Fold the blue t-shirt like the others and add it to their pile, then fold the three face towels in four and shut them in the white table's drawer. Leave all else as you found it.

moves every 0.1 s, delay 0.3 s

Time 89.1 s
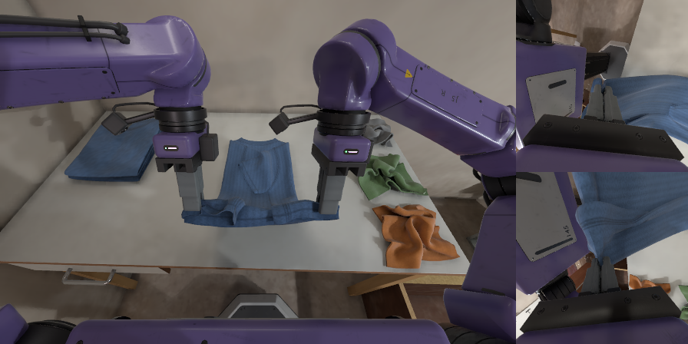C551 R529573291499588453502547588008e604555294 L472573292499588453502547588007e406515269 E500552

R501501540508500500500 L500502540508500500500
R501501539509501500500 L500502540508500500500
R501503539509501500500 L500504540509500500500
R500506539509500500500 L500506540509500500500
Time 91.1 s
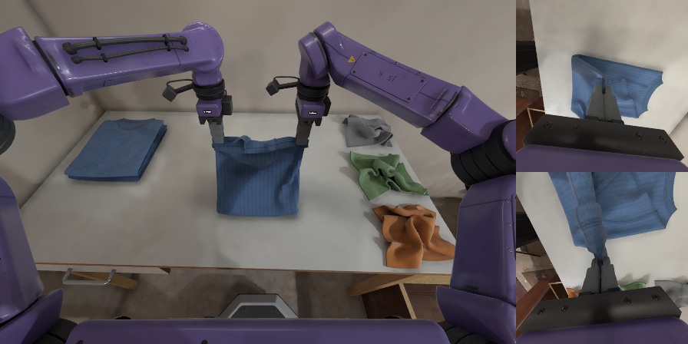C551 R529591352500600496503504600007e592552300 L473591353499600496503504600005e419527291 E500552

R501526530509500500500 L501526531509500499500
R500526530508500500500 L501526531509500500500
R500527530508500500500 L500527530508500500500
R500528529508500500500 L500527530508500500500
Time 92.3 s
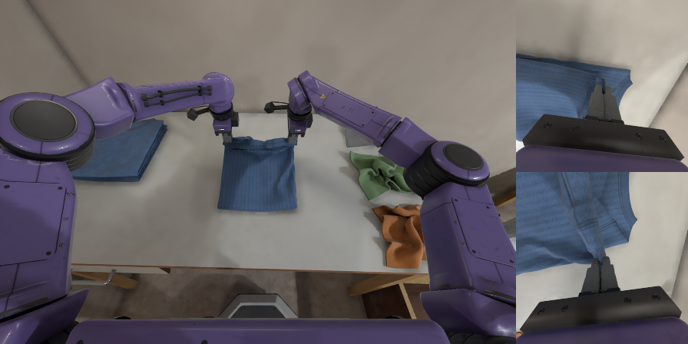C551 R530618382501598522502478598007e584568306 L473618383500598522503478598005e427544304 E500552

R500530527507500500500 L501530527507500500500
R500530525507500500500 L501529526507500500500
R500525522506500500500 L501526523506500499500
R501520517505500500500 L501520518506500500500
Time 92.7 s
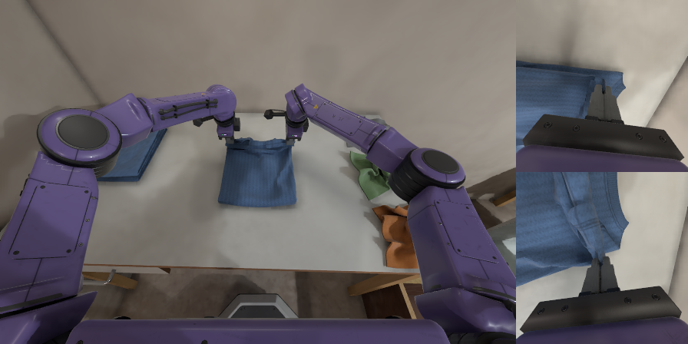C551 R530627391501596529502471596007e580574308 L473627392500596529503471596005e431552307 E500552

R500512510 L500512511
hold
L500501502501500500500
hold
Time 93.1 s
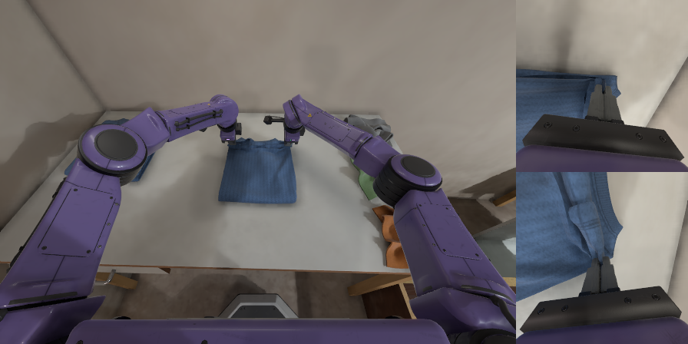C551 R530636399501594535502465594007e574579308 L473636400501594535502465594005e436561309 E500552

hold
L500501500
L500501500
hold
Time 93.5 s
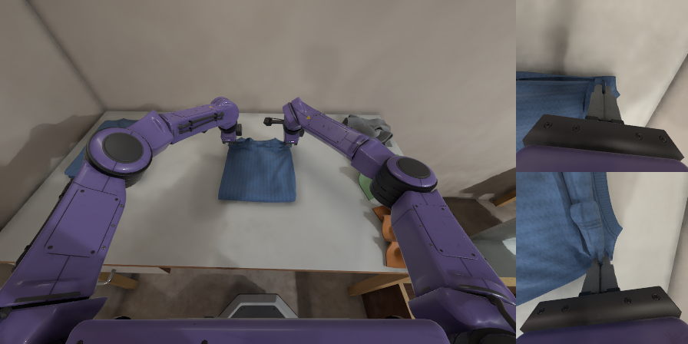C551 R530638400501593537502463593007e574580309 L473637401501593537503463593005e437562309 E500552

hold
R500500501500500500509 L500501501500500500512
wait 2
R500500500
hold
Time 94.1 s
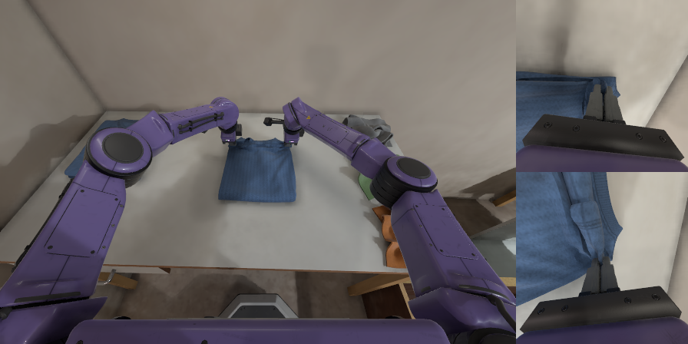C551 R530638400501593537502463593015e574580309 L473638401501593537502463593017e437562309 E500552

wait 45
R500500500500500500508 L500500500500500500508
R500500501 L500500501
R500500503500500500511 L500500503500500500513
R500500506 L500500506
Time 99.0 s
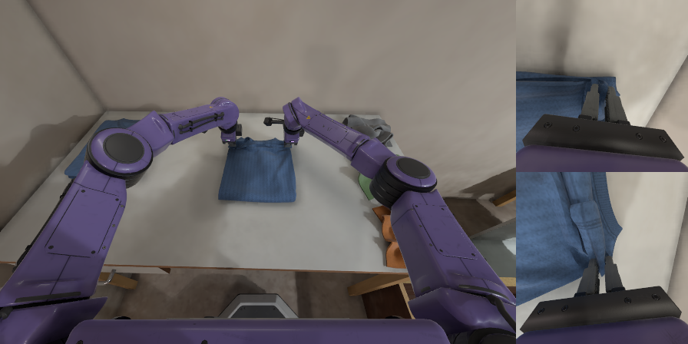C551 R530638400501593537502463593016e574580309 L473638401501593537502463593017e437563309 E500552

R500500508500500500508 L500500508500500500509
R500499509 L500499509
R500498509 L501498509
R501493507 L501493507
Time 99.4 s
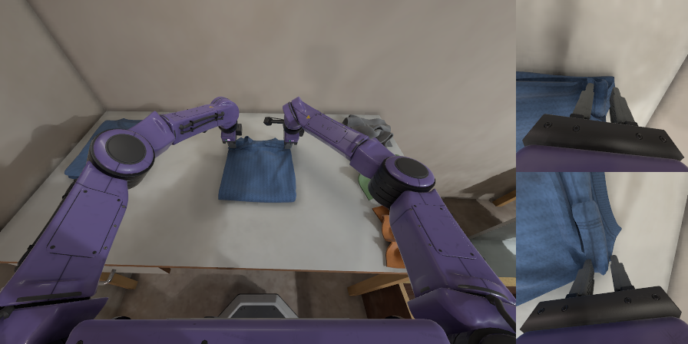C551 R530638401501593537502463593032e572580309 L473638402501593537503463593032e438564309 E500552

R500487505 L500487505
R500477500 L500478499
R499469494 L500470494
R500464484 L499464485
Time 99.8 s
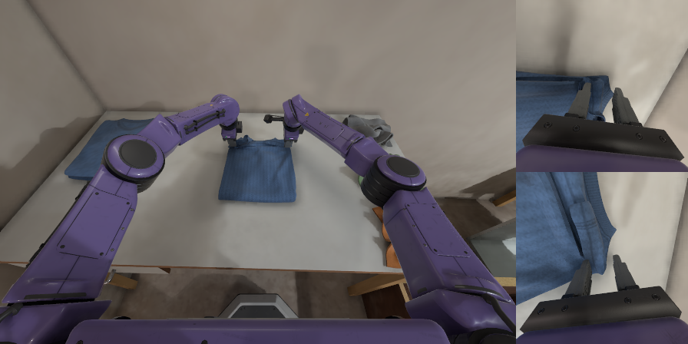C551 R530637404501593537502463593040e568579309 L474637405501593537503463593041e441567310 E500552

R500463477e531485496 L499463477e472460492
R500469473 L499468473
R499477475 L500476474
R499487483 L499486482
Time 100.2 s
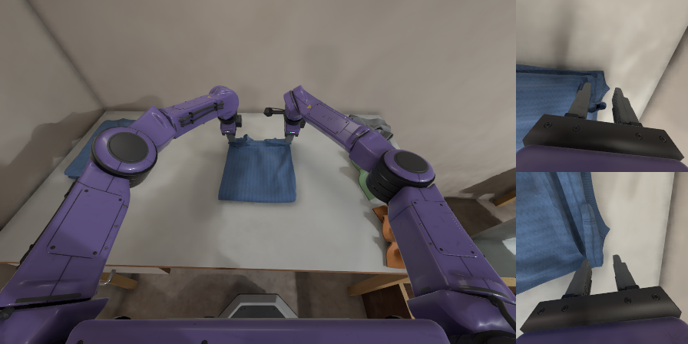C552 R530628402501593537502463593040e571575309 L474629404501593537503463593041e439560309 E500552

R500494491
hold
hold
hold
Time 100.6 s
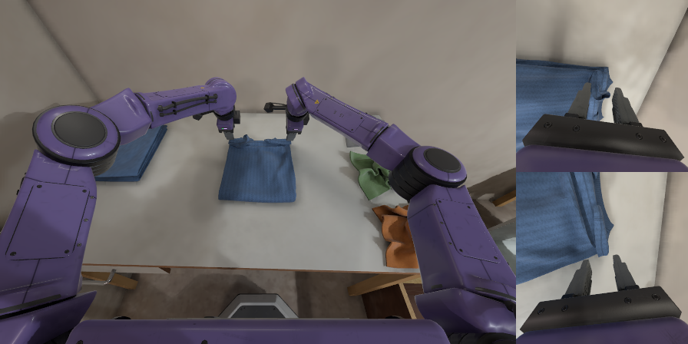C551 R530620395501593537502463593040e580572308 L473620396500593537503463593041e431549306 E500552

hold
hold
R497500500500498499503 L502500493499497499503
R495500500499494498507 L504500485498494499507
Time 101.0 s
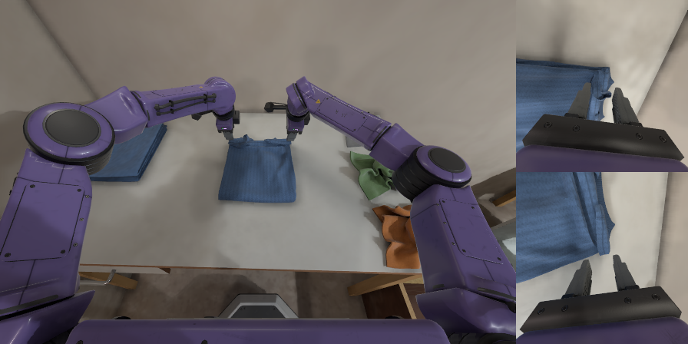C551 R530619394501593537502463593040e581571307 L473619395501593537503463593041e430548305 E500552

R492500499499489497500 L506500474496489498500
R490500498499486495505 L508501466494485497505
R489501498499484495500 L509502462493482497500
R488501499498483494505 L510503461492481497505
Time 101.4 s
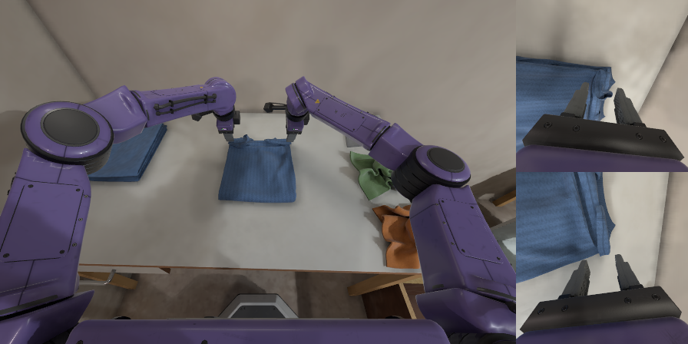C552 R529619394501593537500463593047e580571307 L474619393500593536500464593048e430547305 E500552

R487502499498482494500 L509504462492481497500e501486494
R487502499498482494505 L510504463491482496505
R487502499499482494500 L510505464491482496500
R487502499498483494505 L510505466491482496505
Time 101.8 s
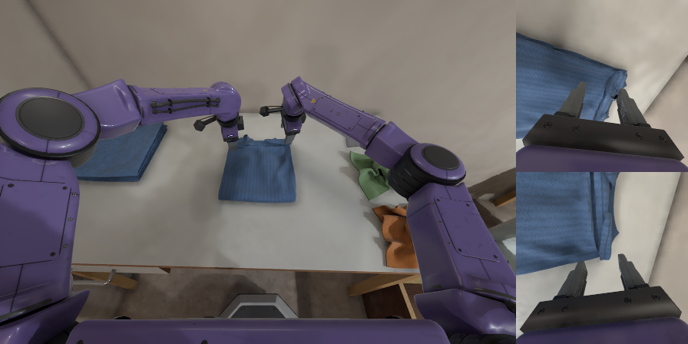C551 R526620393500594535482465592057e578570308 L477620382497595530482470594058e430540302 E500552

R488503499498483494500 L511505468492481497500
R487503499498483494505 L511505470492481497505
R488504499499482494500 L511506472492481497500
R487504499499482494505 L511507473492482497505
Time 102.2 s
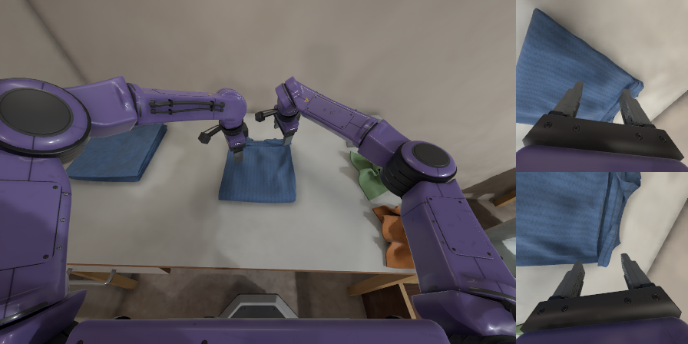C551 R522621393500594533461469587067e574570309 L480622370497598520461480590068e430537300 E500552

R488504500499482494500 L510507476492482496500
R487504500498482494504 L511506478492482496504
R487504500498482494500 L511507481493481497500
R487505500499482494500 L512507483494481498500e507500500
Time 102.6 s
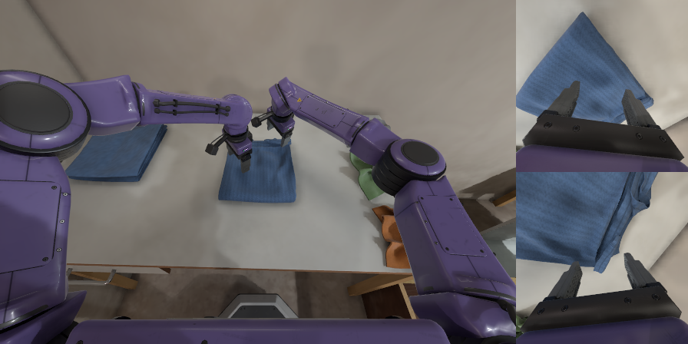C551 R518622393500595531442474577077e570569310 L483624361497599510442490581078e433534299 E500552

R488507500499482494500 L512508484497481499500e508499499
R488508500500481494504 L512509485498480499504e509497498
R487510500500481494500 L512510485500480499500
R487511500500481494503 L511511486500480499503
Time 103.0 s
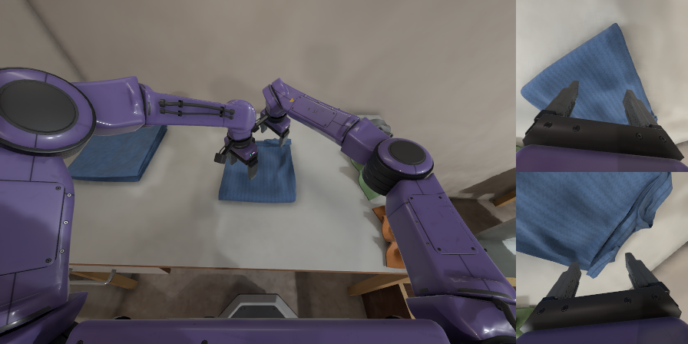C551 R513623393500596530426481564081e564569310 L487626354499600502425498567082e435533299 E500552

R488514500500481494500 L512511487500480500500
R487515500500481494500 L512512488500480500500
R487517500500481494500 L512513489500480500500
R487517500500481494505 L513514490500480500504
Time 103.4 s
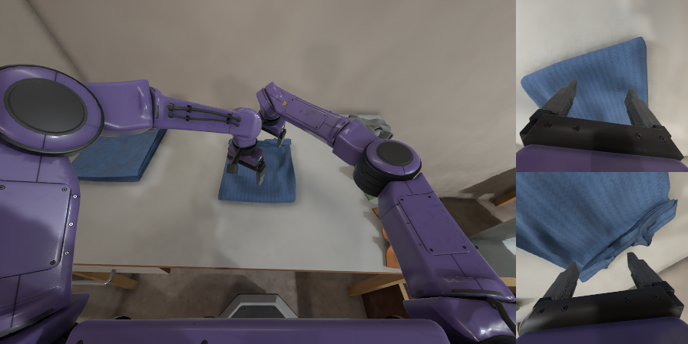C551 R509626393501596529412486546088e560570310 L491629349500600501412500548089e439532298 E500552

R488518500500481494500 L512514491500480500500
R488518501500481494500 L513514493500480500500
R489516500500484495500 L511512495500483500500
R492513501500487496500 L509510497500487500500
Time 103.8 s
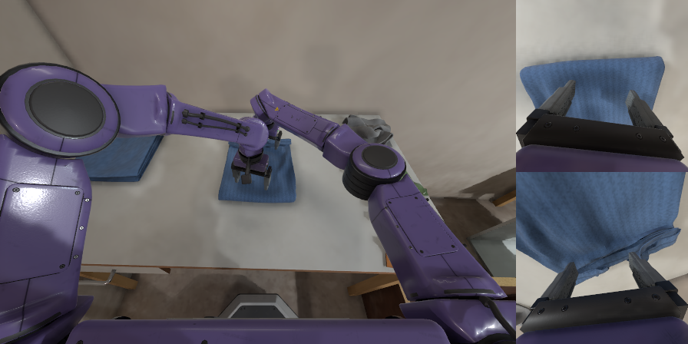C551 R505632393501596529404493526093e555572310 L495633345500600501403499526093e445531297 E500552

R495508500 L505506499500492500500
R497504500500496499500
hold
R500500500
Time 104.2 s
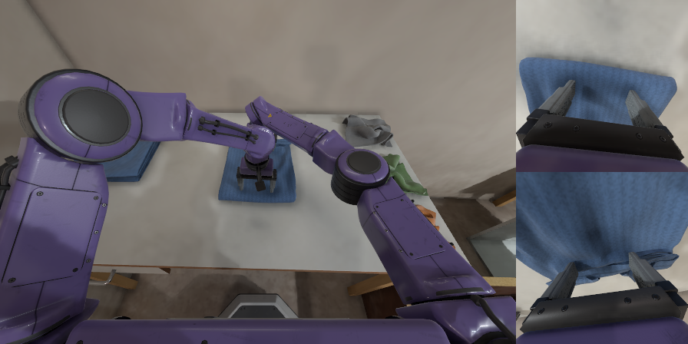C551 R501637393501596529400499506093e549575309 L499638343499600500400499506093e451532297 E500552

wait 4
R500503500 L500503500
R500505500 L500506500
R500506500 L500507500
R500505500 L500505500
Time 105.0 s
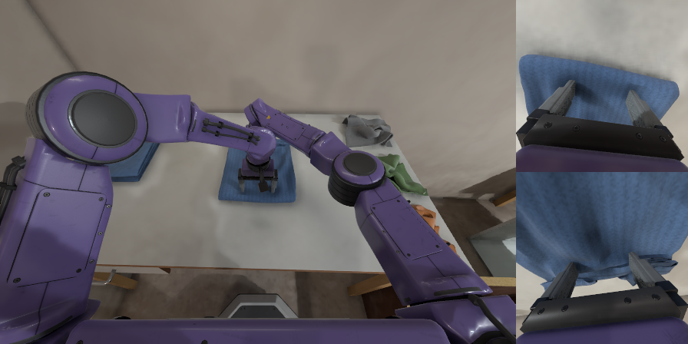C551 R501638393501596529400500503093e548576309 L500638343499600500400499502093e452532297 E500552

R500504499 L500503499
R500503499 L500502499
R500503499 L500502499
R500503500 L500502500
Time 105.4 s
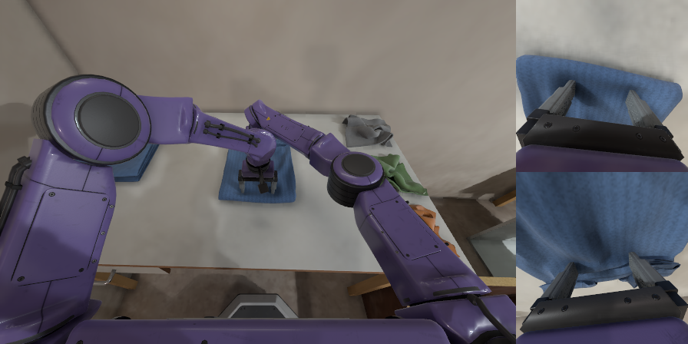C551 R501640393501596529400500503093e548577309 L500640343499600500400499502093e453533297 E500552

R500503500 L500502500
L500503500
hold
L500503500
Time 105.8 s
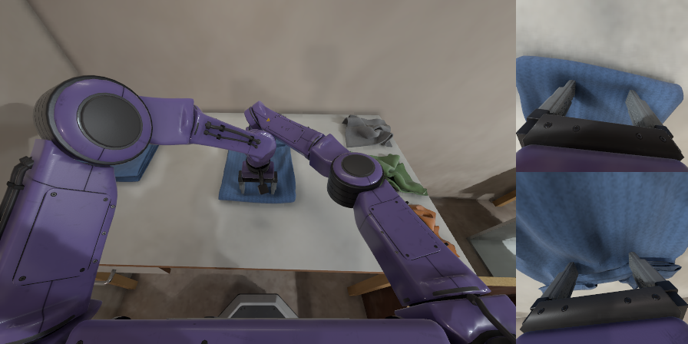C551 R501641393501596529400500503093e548577309 L500641343499600500400499502093e453533297 E500552

hold
hold
hold
hold
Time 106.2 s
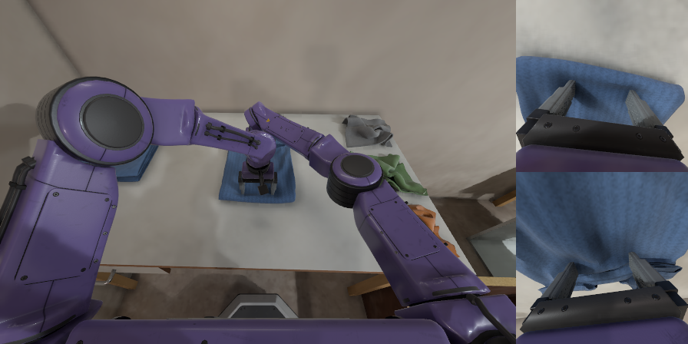C551 R501641393501596529400500503093e548577309 L499642343499600500400499502093e453534298 E500552

R501501500
R503501499499503500500 L498501499500503500500
R505502498498506500500 L495501499500506500500
R509502496497511501500 L490501498500511500500
R511502494496515501500 L486501497500515500500
R514501493495517501500 L484501497500517500500
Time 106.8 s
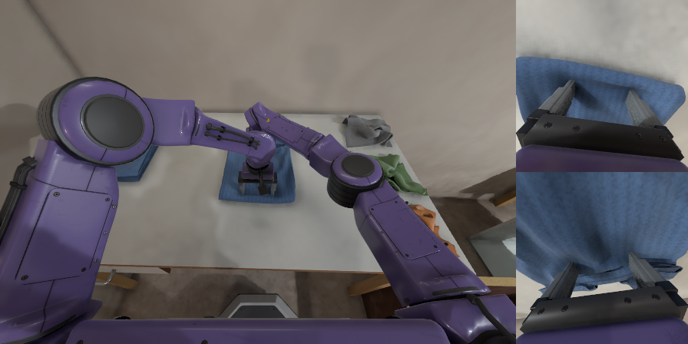C551 R501641393501596529400500504093e548577309 L499642343499600500400499504093e453534298 E500552

R514501492495518501500 L483501498500518500500
R514501491495518501500 L483501499500518500500
R514502490495518501500 L483501499500518500500
R514502488495518501500 L484502499500518500500
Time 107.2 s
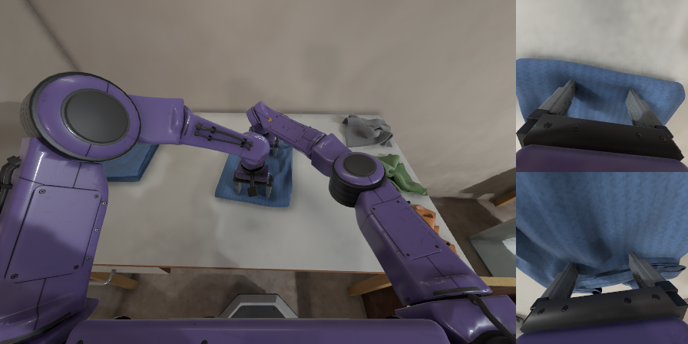C551 R505641391505597524402499521093e549577309 L495642342500600501402500520093e449533298 E500552

R514502488495518502500 L485501500500518500500
R513501487495517502500 L485501501499518500500
R513501487495518503500 L485501502499518501500
R511501486495517503500 L485502503500518501500
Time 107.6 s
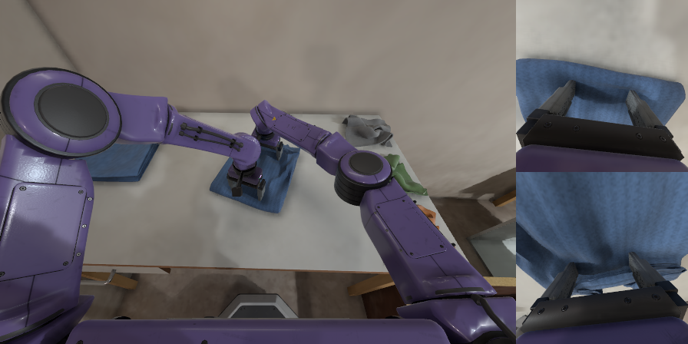C551 R509642388508598518409500541093e552576309 L490642342500600501408500540092e443533298 E500552

R511502486496518503500 L486502504500518501500
R511501485496518503500 L487502504500518500500
R511501484496518503500 L487501505500518500500
R510501483496518504500 L487501505500518500500
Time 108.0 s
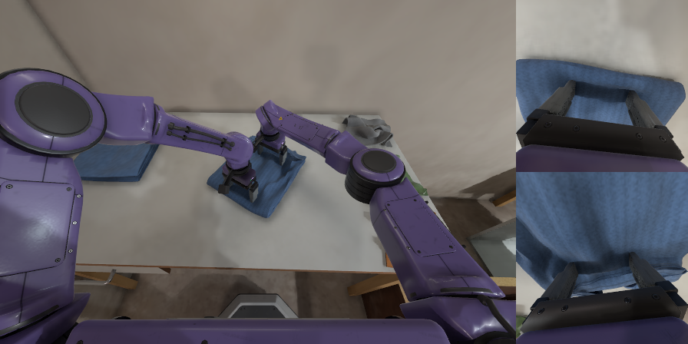C551 R513642383507599511419500558094e558576310 L485642342500600501419500558092e437533299 E500552

R510502483496518504500 L488502506500518500500
R509502482496518504500 L489502506500518500500
R509502482496517504500 L489502507500517500500
R507502481497517503500 L490501508500518500500
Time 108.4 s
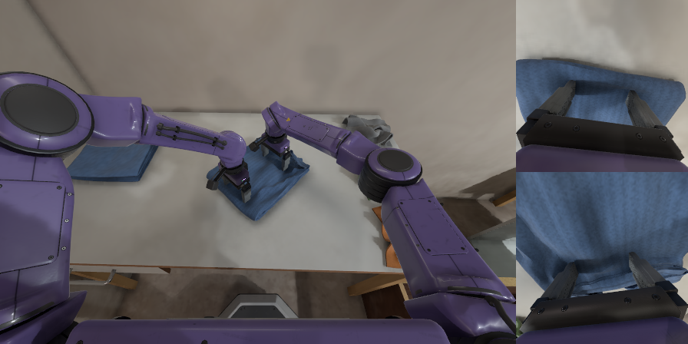C551 R517642378505600506433499574093e565575310 L481642344500600501432500574092e432535300 E500552

R507502481498518502500 L490502509500518501500
R506502480499518502500 L491502509500519501500
R506502479499519502500 L492502509500518500500
R505502479499518501500 L492502510500518500500
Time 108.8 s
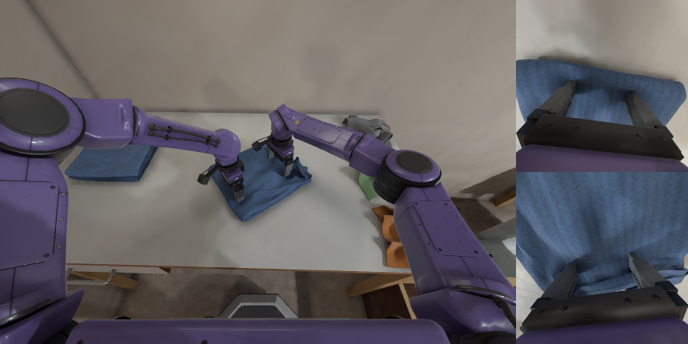C551 R519642372501600501449499586093e573576309 L477642346501600501449500586092e428537300 E500552

R504502479499519500500 L493501510500518500500
R503502479499518500500 L494502511500519500500
R502503478499519500500 L495502511500519500500
R501503477499518500500 L496502511500519500500
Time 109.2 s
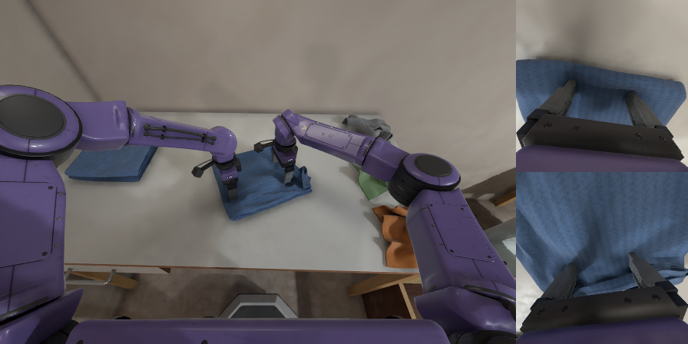C551 R521642365500600501468499595093e581576308 L474642349500600500468500595092e424539301 E500552

R500502478499518500500 L497502511500518500500
R500502482499515500500 L498502509500516500500
R499502486500512500500 L499502508500512500500
R500502491500508500500 L500502505500507500500
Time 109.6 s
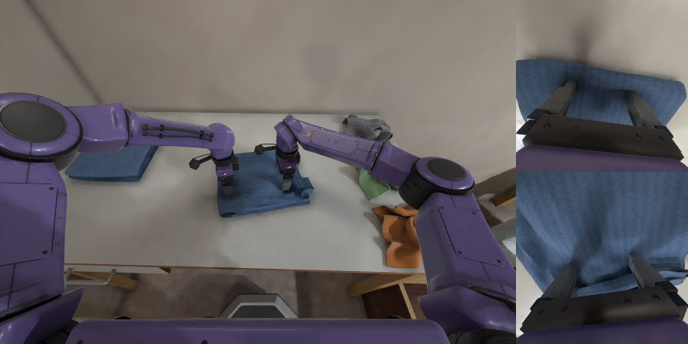C551 R522642358500600500489500599093e586577306 L473642352501600500489500599092e422543302 E500552

hold
R500502498499501500500
hold
hold
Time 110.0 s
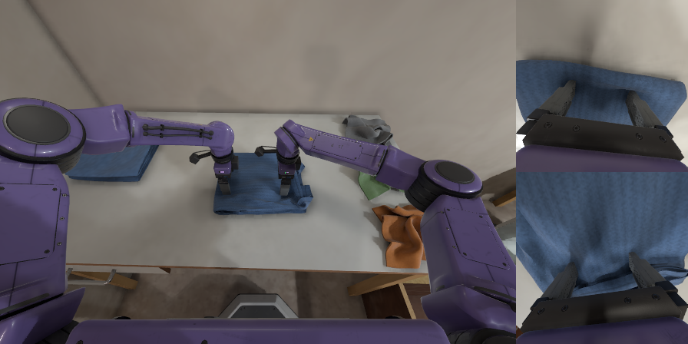C551 R522642353500600501503499600093e590578304 L472642354501600500502500600092e421545303 E500552

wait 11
R500503500500500500500 L500502501500501500500
R499503497500503500500 L500502503500503500500
R499502492500507500500 L500502505500507500500
R498502486500512500500 L500501508500512500500
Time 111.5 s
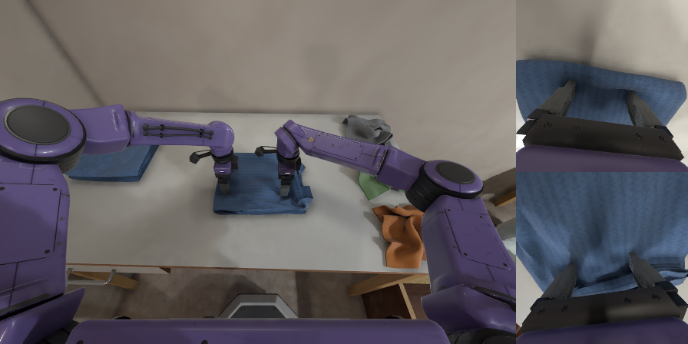C551 R522642353500600500503500600093e590578304 L472642354501600500503500600092e421545303 E500552

R497502481499516500500 L501502510500516500500
R496503478499518500500 L502502510500518500500
R494503477499519500500 L503502511500519500500
R493502478500519500500 L503502511500519500500
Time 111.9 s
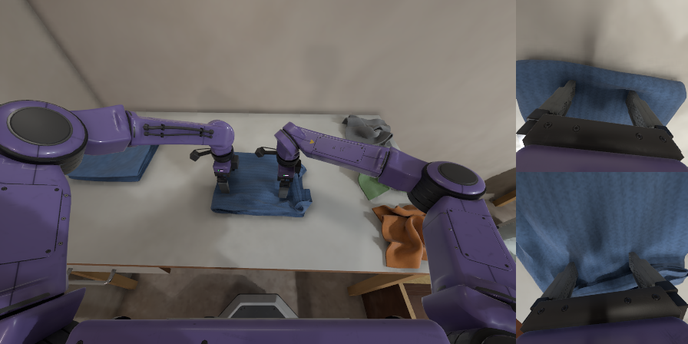C551 R522642350500600501512499599093e591578304 L472642356500600500512500599092e421546303 E500552

R493502478500519500500 L504502511500520500500
R492502478499519500500 L506502510500520500500
R491503478499519500500 L507502509500520500500
R490503478499519500500 L508502509500519500500
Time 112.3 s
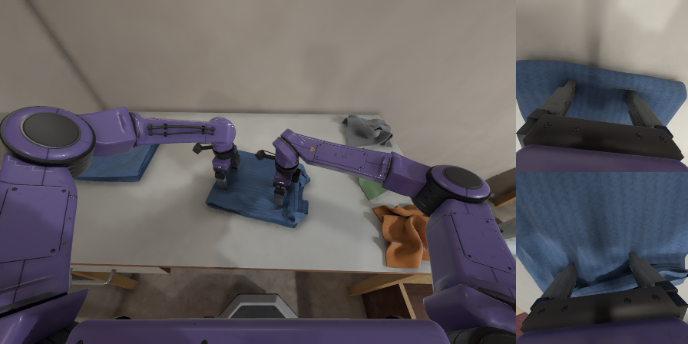C551 R520642343499600501534499594093e593579303 L473642359500600500533500594092e422549305 E500552

R489502479499519500500 L508502509500519500500
R488502480499520500500 L509502509500519500500
R487502480499520500500 L510502508501520500500
R486503481500519500500 L511502507500520500500
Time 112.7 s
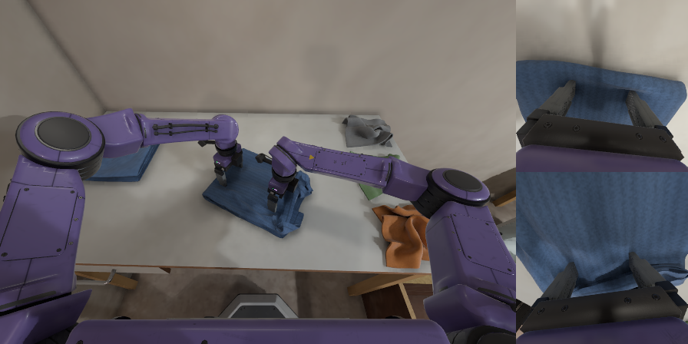C551 R517642336500600501553500585093e594581302 L475643362500600500553500585092e423552306 E500552

R486502482500519500500 L512502506500520499500
R485502482500519500500 L513502506500519499500
R485502483499519500500 L513502505500519500500
R484502483499519500500 L514502504500519500500
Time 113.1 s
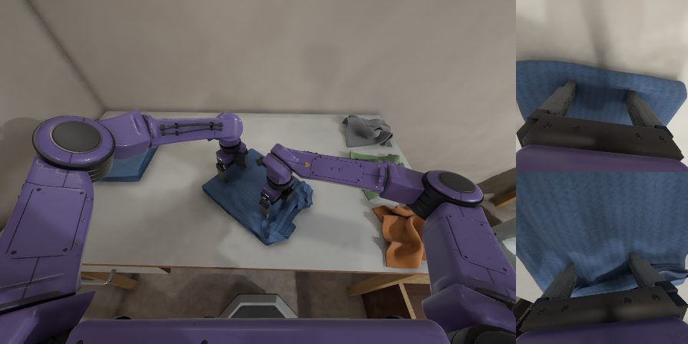C551 R513642330500600501571500570093e593583302 L478642365500600500571500571092e426555307 E500552

R483502484499519500500 L514502503500520500500
R483502486500519500500 L515502502500520500500
R482502486500519500500 L515502502500520500500
R482502487500519500500 L516502501500520500500
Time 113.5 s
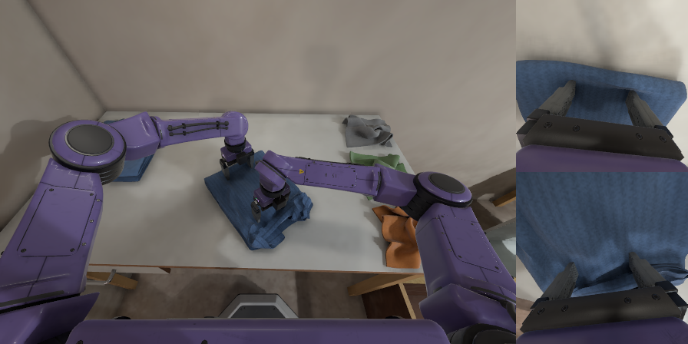C551 R509642324500600500585500553093e591585303 L482642366500600500584500554092e429557308 E500552

R481502488500520500500 L516502499500519499500
R481502489499520500500 L516502498500519499500
R481502490500519500500 L516502497500519500500
R481502491500519500500 L517502497500520500500
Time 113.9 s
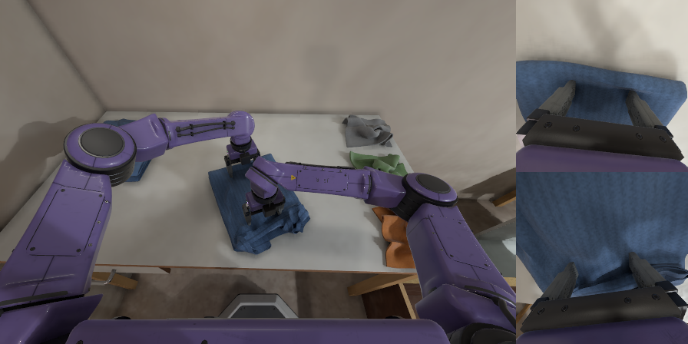C551 R503642319500600501594500533093e586587304 L487642367500600500594500533092e432560309 E500552

R482502492500518500500 L517502496500519500500
R484502494500516501500 L515502496500516499500
R487502496500512501500 L511502496500512499500
R491502498500507501500 L507502498500508500500
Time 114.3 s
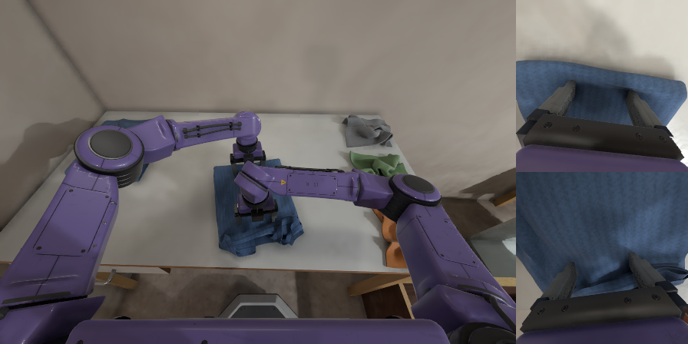C551 R498642316501600501599499511093e581590305 L492642366500600500599500511092e435561309 E500552

R495502499 L504502499500504500500
hold
hold
R499502500500500500500
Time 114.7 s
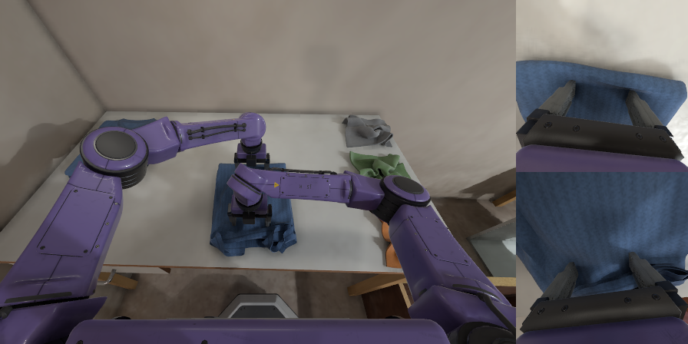C551 R494642315500600500600500497093e577592306 L495643365500600500600500498092e437562309 E500552

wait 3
R499491500 L502491500
R499480500499499500497 L502480500500499500497
R500473501500495500500 L501473500500495500500
R503472502500490500497 L499474500500490500497
